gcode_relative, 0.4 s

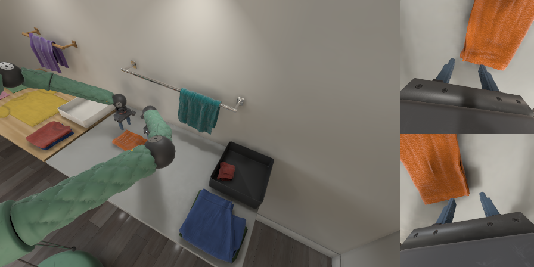R 924 -127 82, 0 0 -100, 100 0 0, 56. L 917 103 83, 0 0 -100, -100 1 0, 56. Base. Camera 250 -730 1011, 66 26 -70, 45 -89 9

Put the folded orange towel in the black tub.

T1 G91 G1 X-8.4 Y0.5 Z-18.6 A0.2 B4.8 C0.0 S53.1
T2 G91 G1 X0.8 Y-3.5 Z-18.9 A0.0 B4.3 C0.0 S49.9
